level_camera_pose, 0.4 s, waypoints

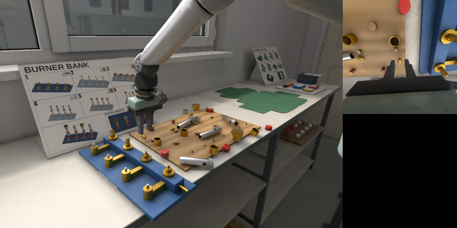R -90 307 651, -7 99 8, -72 0 -69, 26. Base. Camera 358, 0 36 93, 100 -1 0
R478577413493599508428500431026 B500500500

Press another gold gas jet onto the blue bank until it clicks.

R477584413493599508426500433026
